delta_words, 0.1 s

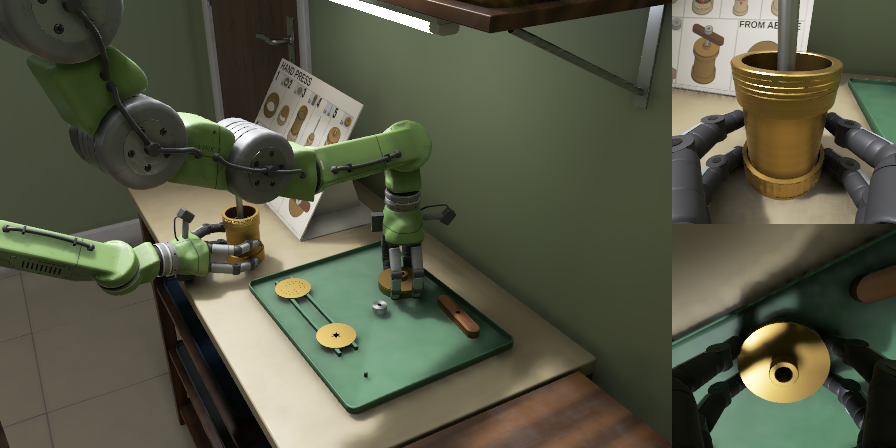R 94 663 1022, 0 100 0, 8 0 -100, 66, tips 19 -41 147, 18 41 146, -18 41 146, -18 -42 146. L -206 650 1142, 76 20 62, 63 -1 -77, 65, tips 18 41 147, 18 -40 147, -18 -42 147, -18 42 147. Base. Camera 683, -2 47 88, 100 3 0

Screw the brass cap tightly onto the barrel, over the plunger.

R left 3 up 15 away 1 ccw 1 close 15t500520497i500467492m500467492r500535491 L right 0 open 1i500500500m500540489r500460489 B500500500
